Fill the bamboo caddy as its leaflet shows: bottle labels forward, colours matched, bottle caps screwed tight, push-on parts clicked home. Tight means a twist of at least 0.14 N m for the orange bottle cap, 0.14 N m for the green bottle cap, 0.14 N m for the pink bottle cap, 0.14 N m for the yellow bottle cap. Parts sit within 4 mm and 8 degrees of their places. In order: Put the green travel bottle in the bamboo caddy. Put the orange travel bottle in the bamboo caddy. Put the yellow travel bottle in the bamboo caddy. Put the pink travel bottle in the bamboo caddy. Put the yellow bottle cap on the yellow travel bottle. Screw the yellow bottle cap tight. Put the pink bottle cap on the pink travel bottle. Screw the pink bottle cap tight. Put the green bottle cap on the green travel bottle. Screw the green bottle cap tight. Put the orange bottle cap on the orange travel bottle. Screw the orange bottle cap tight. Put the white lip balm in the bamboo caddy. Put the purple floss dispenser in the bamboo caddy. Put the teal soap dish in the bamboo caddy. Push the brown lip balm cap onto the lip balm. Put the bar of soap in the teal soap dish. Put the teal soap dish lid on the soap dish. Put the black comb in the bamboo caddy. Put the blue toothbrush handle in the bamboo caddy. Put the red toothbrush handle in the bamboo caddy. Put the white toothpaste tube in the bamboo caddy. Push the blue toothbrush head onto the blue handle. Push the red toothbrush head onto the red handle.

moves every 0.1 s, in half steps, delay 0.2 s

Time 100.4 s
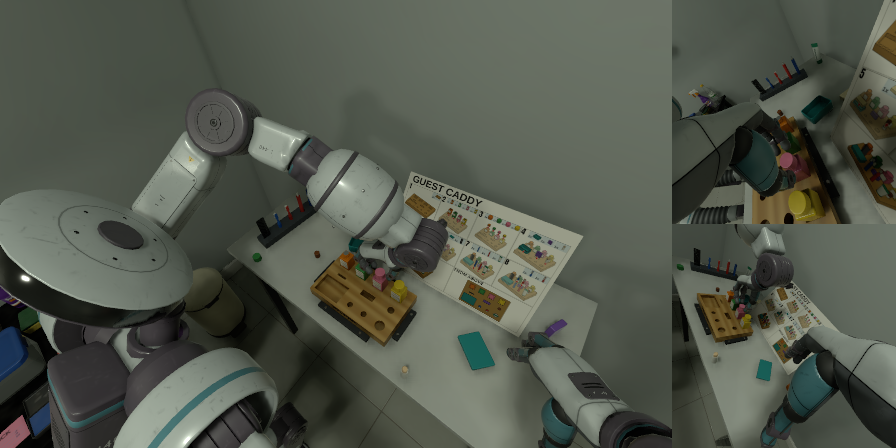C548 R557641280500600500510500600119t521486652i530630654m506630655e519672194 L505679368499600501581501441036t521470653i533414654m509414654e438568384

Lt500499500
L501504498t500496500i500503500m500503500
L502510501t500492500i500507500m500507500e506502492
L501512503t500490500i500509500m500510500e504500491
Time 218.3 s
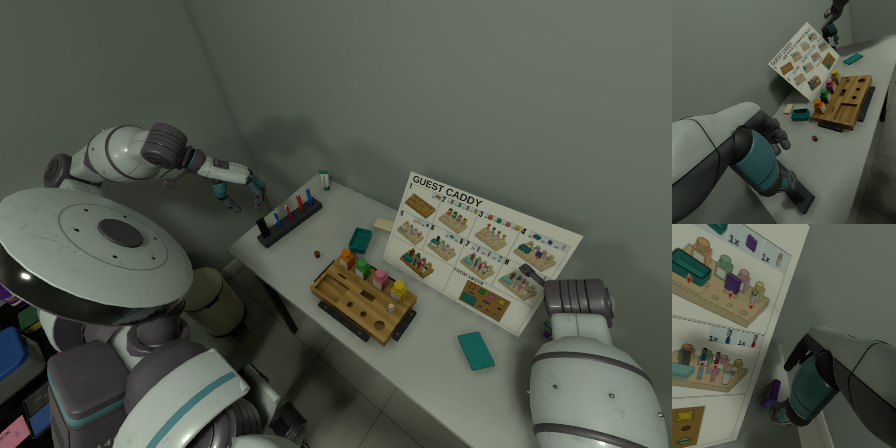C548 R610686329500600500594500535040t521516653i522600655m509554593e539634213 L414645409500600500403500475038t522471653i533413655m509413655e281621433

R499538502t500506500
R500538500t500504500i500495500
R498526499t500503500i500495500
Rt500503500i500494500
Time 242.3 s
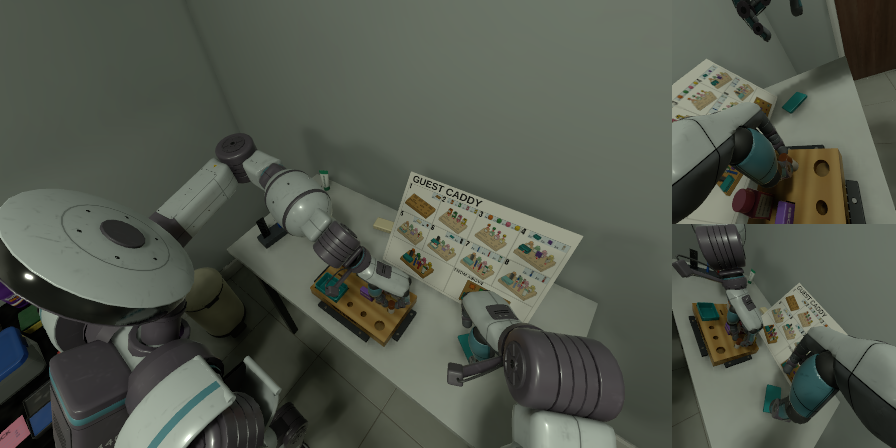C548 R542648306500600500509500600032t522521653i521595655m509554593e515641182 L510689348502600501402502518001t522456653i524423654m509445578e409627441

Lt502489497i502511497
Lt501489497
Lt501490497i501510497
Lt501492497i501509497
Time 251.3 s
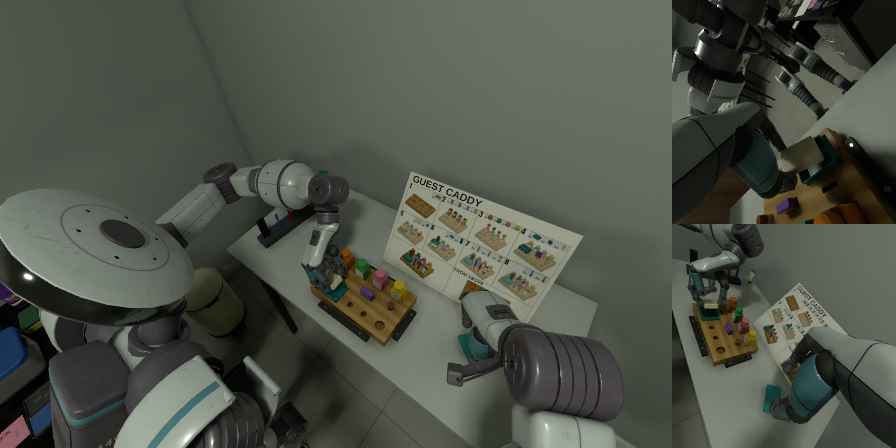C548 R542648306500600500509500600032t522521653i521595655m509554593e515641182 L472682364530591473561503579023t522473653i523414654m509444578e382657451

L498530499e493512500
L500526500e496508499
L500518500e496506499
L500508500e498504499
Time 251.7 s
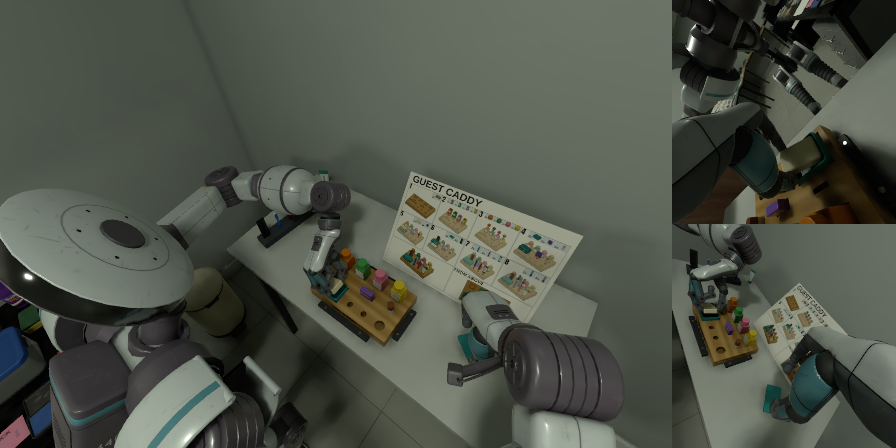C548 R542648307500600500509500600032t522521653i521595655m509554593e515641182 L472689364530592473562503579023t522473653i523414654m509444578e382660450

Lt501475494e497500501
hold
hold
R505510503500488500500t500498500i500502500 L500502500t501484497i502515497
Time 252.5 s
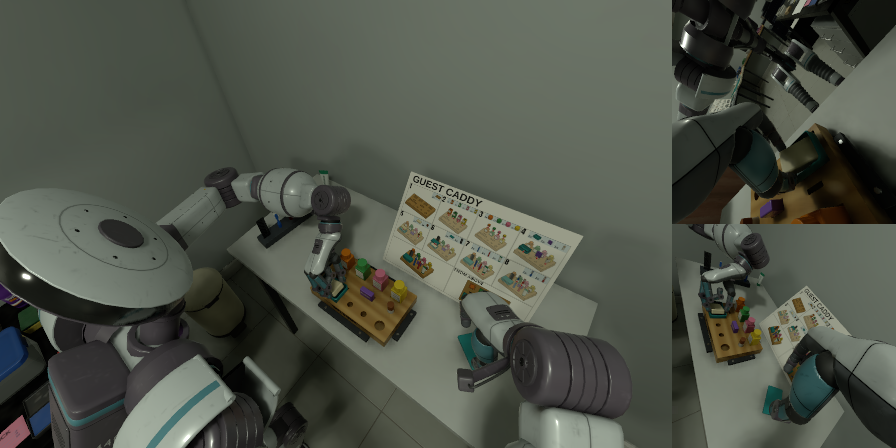C548 R543651307500600500497500600037t522518653i521598655m509554593e516640183 L472691364530592473562503579025t521474653i523413655m509444578e381661450

R531584525499410502500 Lt501501500i500500499
R533584527502408501500 Lt501504500i500497500
R531584525500408500500 L499498502t500507500i499492500m500501506
R531584525500408500500 L499488502t500507500m500501507
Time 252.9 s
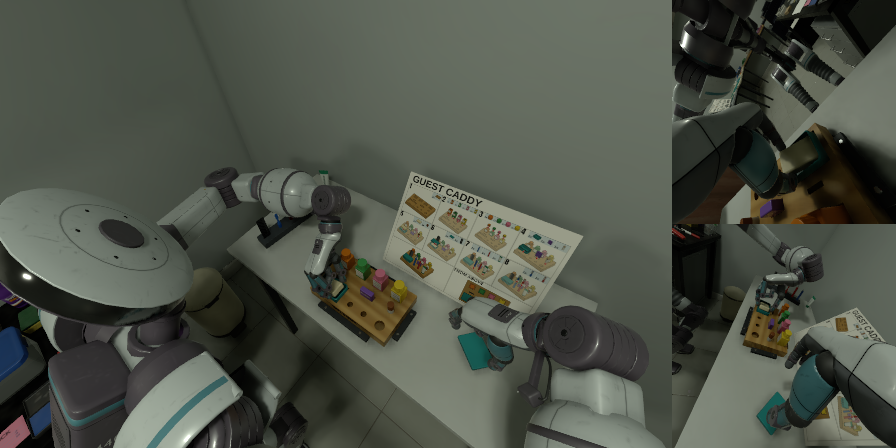C548 R550669313500600500434500575051t522509653i521607655m509554593e528635196 L472691364530592473562503579028t522476653i523411654m509444578e382661450

R528584526498408499500e565484605 L498476503499496502500t500503500i499496500m500500507e499496502
R528580526498412499500 L491460511496484507500t500499500m500500507e479482510
R526570522499420497500 L478450519494468513500m500500507e456472516
R518554517498438499500 L463444531491446521500m500501505e418468522
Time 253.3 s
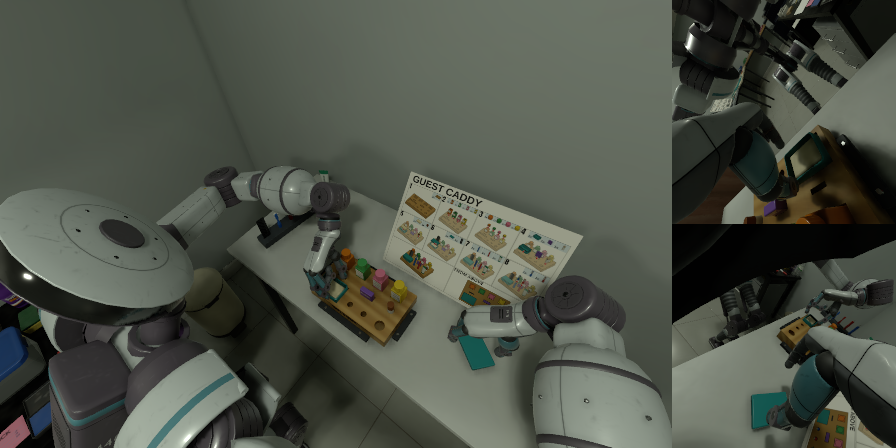C548 R556686318499600501402499521051t522509653i521607655m509554593e540633216 L471686365529592474558505581036t522482653i521404655m509445587e380659451

R512534511497460498500 L452450540487430527500m500501503e386472523
R506514506498480496500 L445452547486418529500e361464521
L442454551486414529500m500500501e352456512
L444454549488412528500e351450504
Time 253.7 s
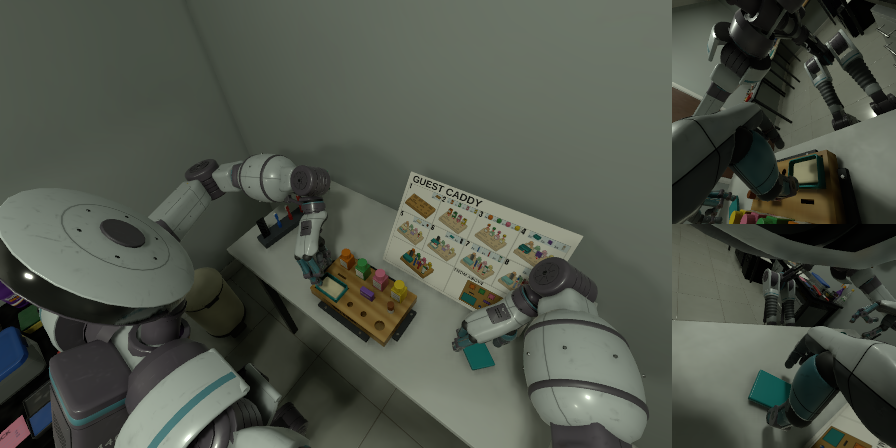C548 R559695320498600500401498490051t522509653i521607655m509554593e545633226 L464677371524595479522516596035t522480653i521404655m509446592e367654454

L444454549490412527500e353442494
L444456549493412524500e354434485
L444454549495410523500
L444454549498410521500
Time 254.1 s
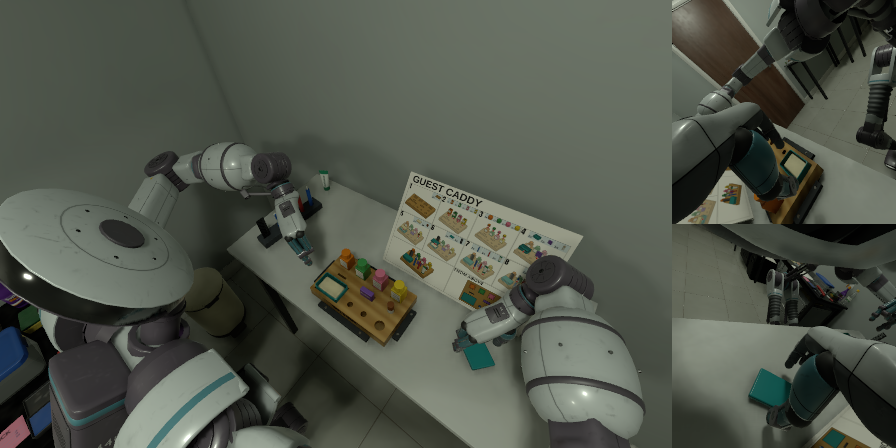C548 R559695321500600500401500488051t522509653i521607655m509554593e545633227 L450667383515598486450520585035t522480653i521404655m509446593e330639455

L444454549499410519500
L445456547501410517500
Re500502500 L445456547503410517500e422448465
L449456545504412515500e442450471
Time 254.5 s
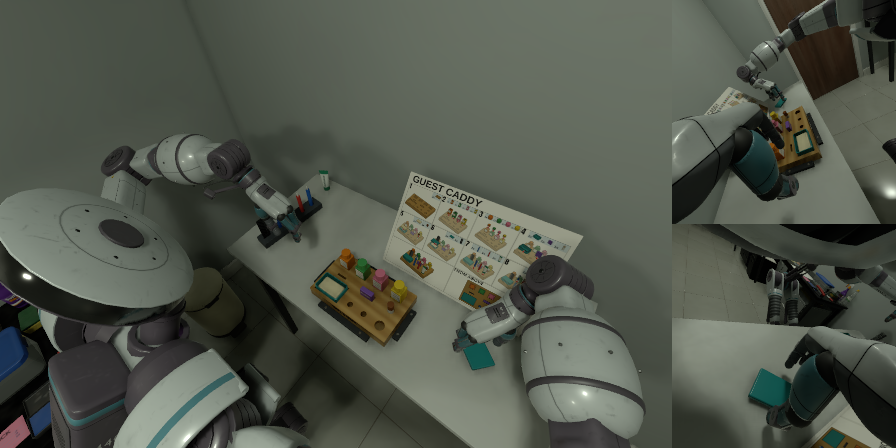C548 R559694320500600500401500488051t522509653i521607655m509554593e545632227 L438658393508599493408510537035t522480653i521404655m509446593e307628448

L452460543507420512500
L465470532508438510500
L477480521507460507500
L491490511504480505500
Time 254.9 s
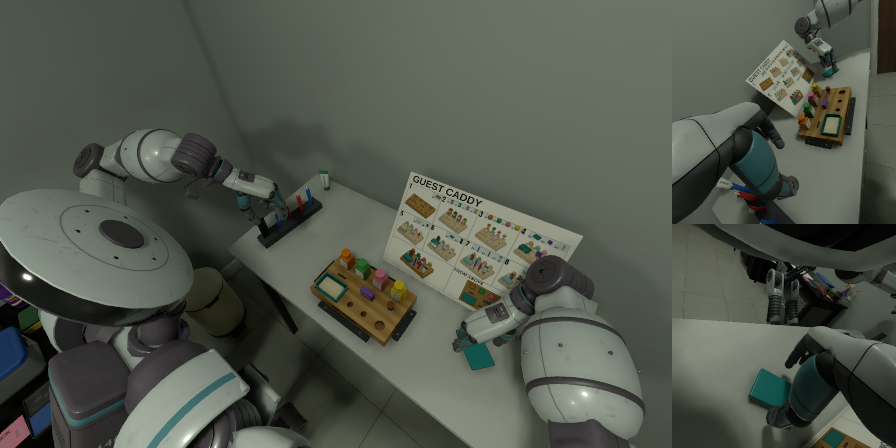C548 R559694320500600500401500488051t522509653i521607655m509554593e545633227 L429651401502600498401502487035t522480653i521404655m509446593e299622443

R500502500
L500500500
hold
hold
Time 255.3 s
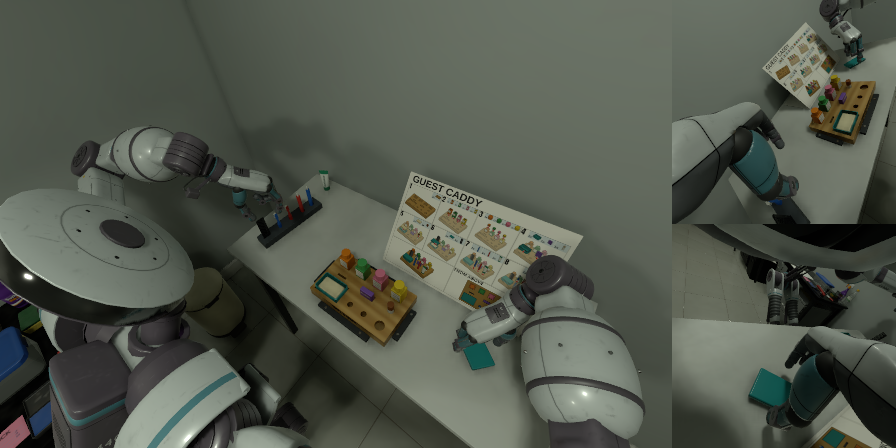C548 R559695321500600500401500488051t522509653i521607655m509554593e545633227 L427649403500600500403500474035t522480653i521404655m509446593e299619443

hold
R503512499t500505500
R504526498t500506500i500498500
R504534498t500506500
R503532499t500504500
R500520500t500504500i500498500
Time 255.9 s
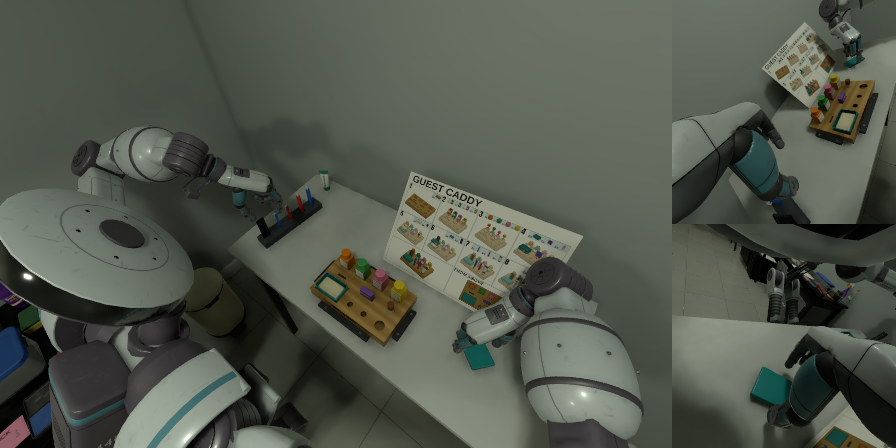C548 R560697320500600500401500489048t522512653i521607655m509554593e545634227 L427649403500600500403500474035t522480653i521404655m509446593e299619443

R498510499
Rt500503500i500497500
Rt500503500
Rt500503500i500497500
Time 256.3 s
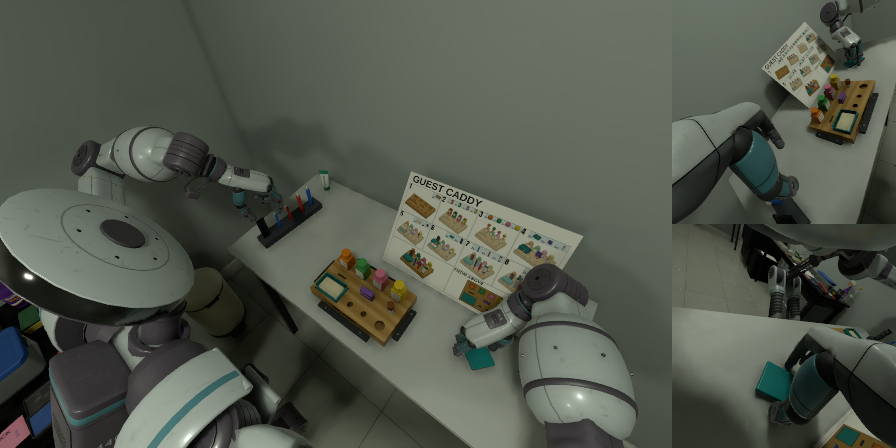C548 R560702320500600500401500488041t522517653i521604655m509554593e545635227 L427649403500600500403500474035t522480653i521404655m509446593e299619443

Rt500503500i500497500
Rt500503500
Rt500503500i500496500
Rt500503500
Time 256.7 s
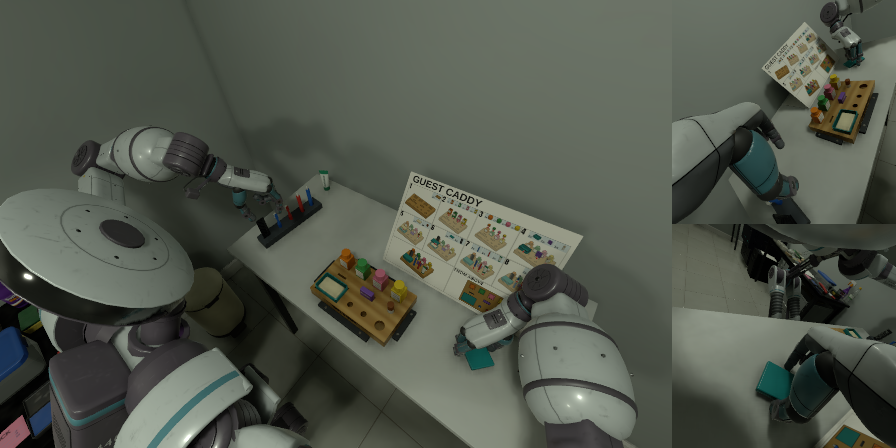C548 R560702320500600500401500488036t522521653i521602655m509554593e545635227 L427649403500600500403500474035t522480653i521404655m509446593e299619443

R500498500t500503500i500496500
R494490501500498500500t500499500i500499500
R481478504500496500500t500506499i501493499m500500499
R451460508500492500500t501514497i502485498m500500496
R421446515500486500500t502521496i503479497e497484491
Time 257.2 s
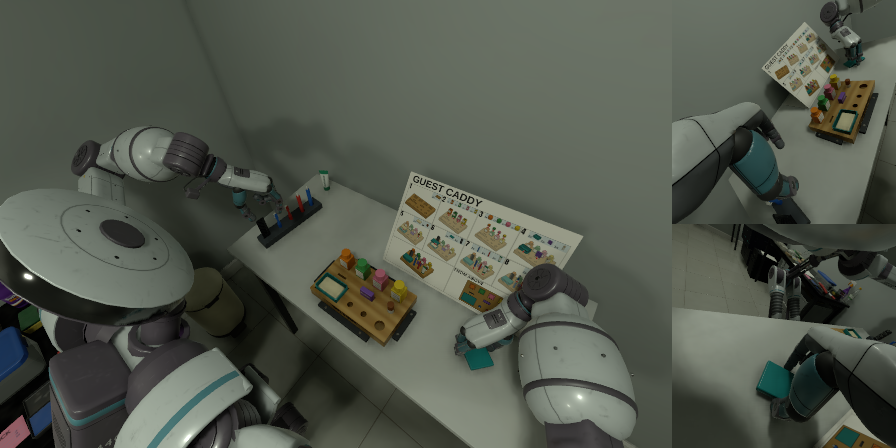C548 R559700320500600500401500488034t522522653i521599655m509554593e545634227 L427649403500600500403500474035t522480653i521404655m509446593e299619443

R399440519500482500500m500500496e501480503
R387440521500480500500t501522496i502478497m500500496e503480509
R383442521501480503500m500500496
R384446524501478503500m500500496
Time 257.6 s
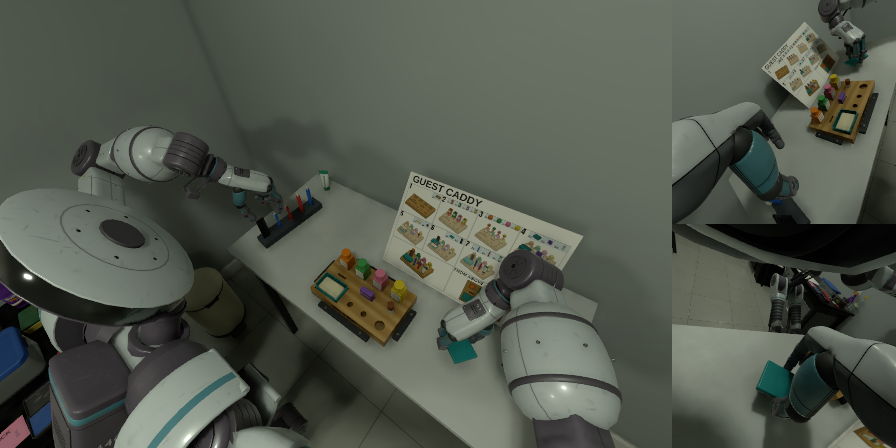C548 R543690323501600500403501478031t522524653i522597655m509554588e545631227 L427649403500600500403500474035t522480653i521404655m509446593e299619443

R382456532501478503500 L500500500
R380470543499476502500m500500496e520478568
R379484552498474503500e523476585
R381496560499474504500m500500497e522476604
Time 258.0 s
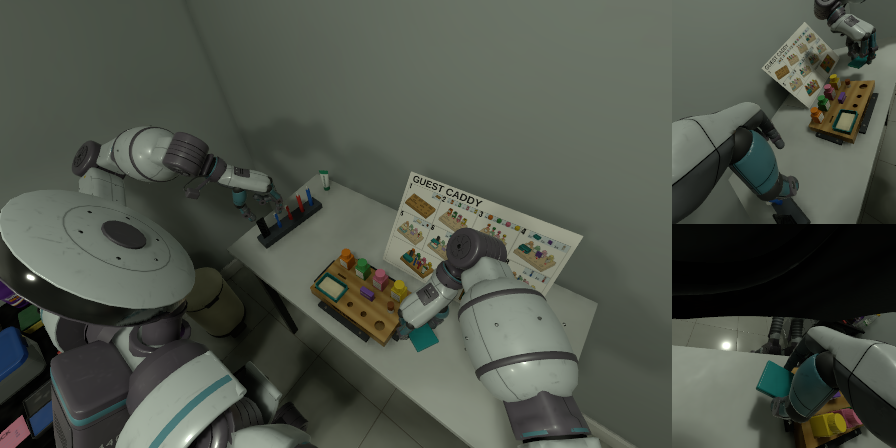C548 R522680327501600501406501465030t522525653i521597655m509554584e546629231 L427649403500600500403500474035t522480653i521404655m509446593e299619443

R384506567501474503500m500501498e521486617
R391510574501474503500e515484637
R397518583501474503500e508490651
R404524590501474503500e499492658
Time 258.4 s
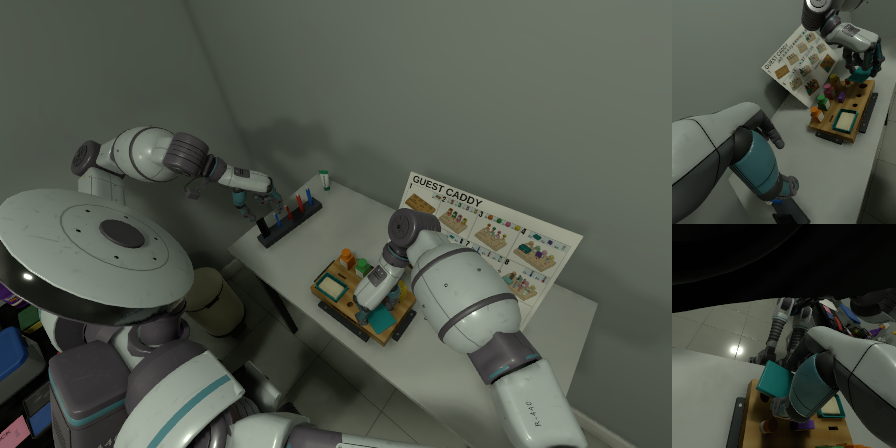C548 R498679338501600500414501449031t522525653i521597655m509555580e551624252 L427649403500600500403500474035t522480653i521404655m509446593e299619443

R409528593501474503500e490498656
R417526589502476501500e482504646
R436520571502482501500e481504612
R457516546502488501500
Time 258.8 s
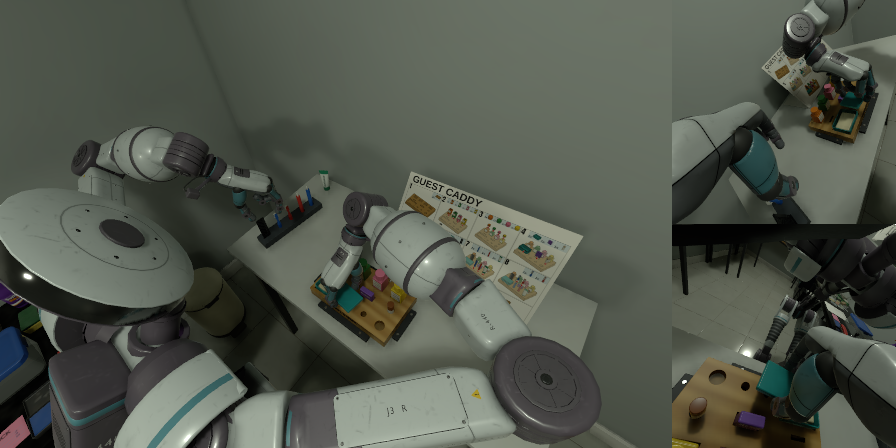C548 R476683358501600499427500432031t522525653i521597655m509555579e550622291 L427649403499600500403500474035t522480653i521404655m509446593e299618443

R480504523
R491504506502498501500
R500500500
hold
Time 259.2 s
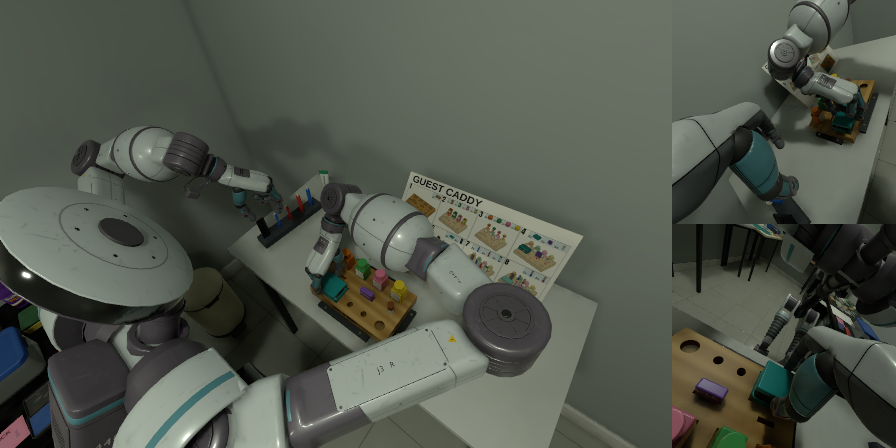C548 R468686366501600499432500427031t522525653i521597655m509555579e547623301 L427649404500600500403500474035t522480653i521404655m509446593e299619443

hold
hold
R502502501t502527493i504472494m500501499
R502506504t502529493i504471494
R506510506
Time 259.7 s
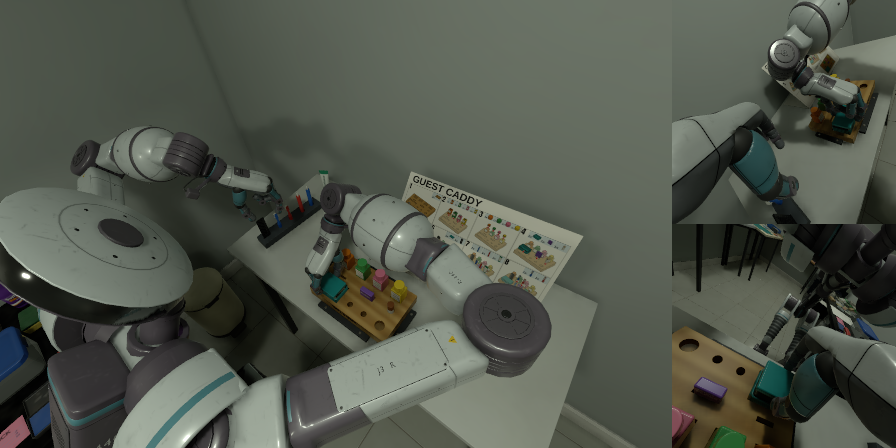C548 R468686366500600500432500427031t522525653i521597655m509555579e547623301 L427649403500600500403500474035t522480653i521404655m509446593e299619443

R506512506
R505514503
R503516502
R502516501
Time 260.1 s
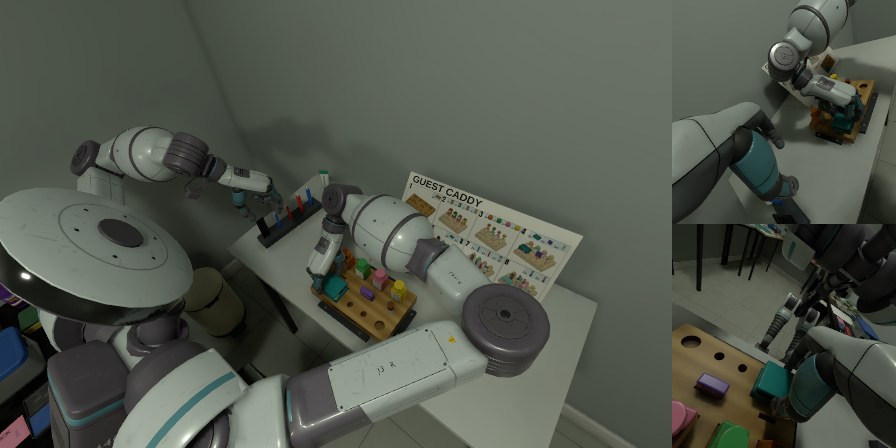C548 R469688367500600500432500427031t522525653i521597655m509556578e547625301 L427649403500600500403500474035t522480653i521404655m509446593e299619443

R500516500
R500520500e498506506
R500524500e498508506
R500524500497500501500e501508503
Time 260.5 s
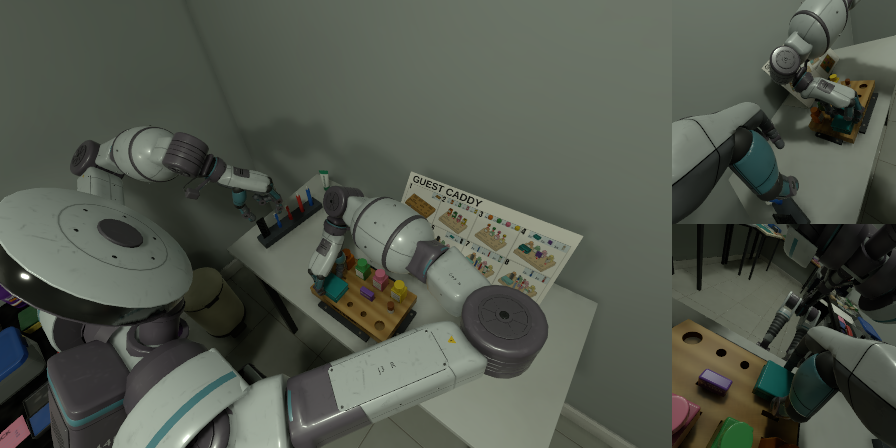C548 R470690367500600500432500427031t522525653i521597655m509556578e548626301 L427649403500600500403500474035t522480653i521404655m509446593e299619443

hold
R502520501
R502516501500500500500
R500506500
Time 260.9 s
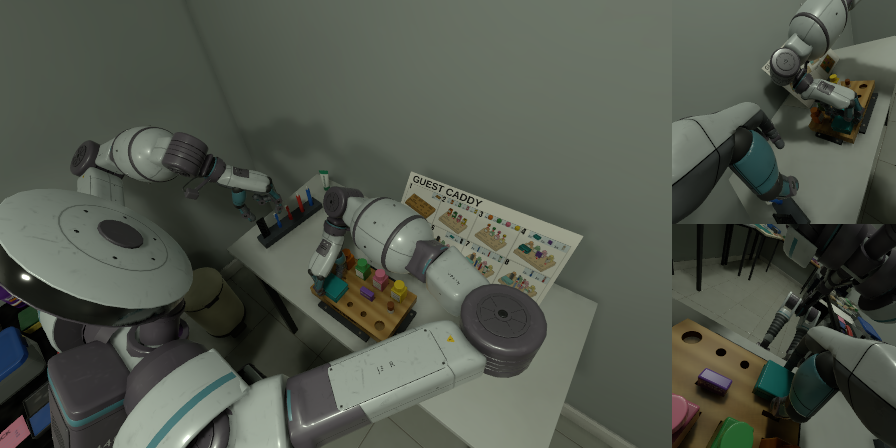C548 R469691367500600499432499427031t521525653i521596654m509556578e547626302 L427649403500600500403500474035t522480653i521404655m509446593e299619443

R500498500
R500490500
R500486500
R500488500
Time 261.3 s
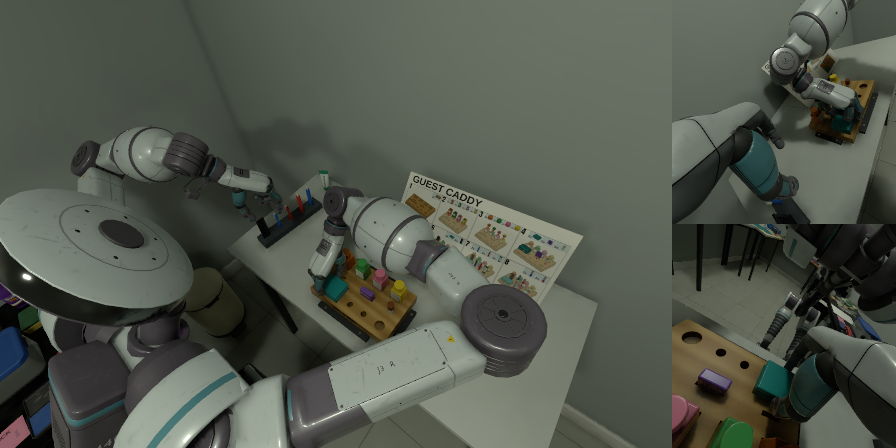C548 R469690367500600499432499427031t521525653i521596654m509556578e547626302 L427649403500600500403500474035t522480653i521404655m509446593e299619443

hold
hold
hold
R500504500t502524495i504476496
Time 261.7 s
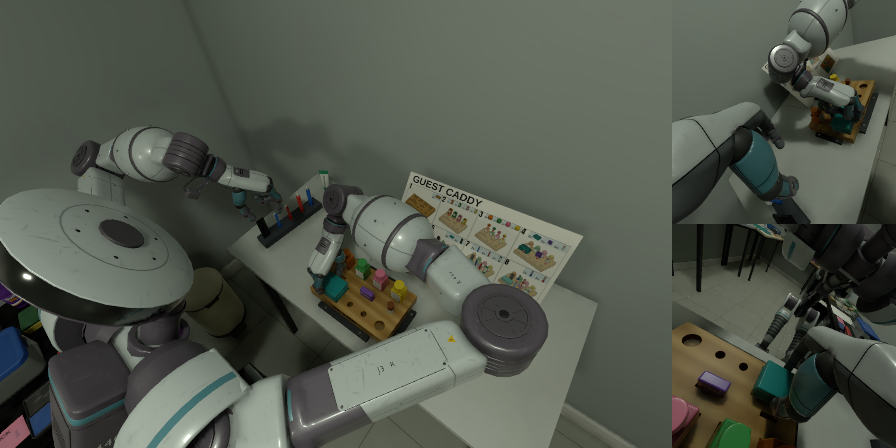C548 R469688367500600499432499427031t521525653i521596654m509556578e547625301 L427649403500600500403500474035t522480653i521404655m509446593e299619443

R500508500t502520496i503480497
R500510500499498502500t501518497i502482498
R500510500t501516497i502484498e498502506
Rt501514497i502486498e498496503 Le498498499
Rt501513498
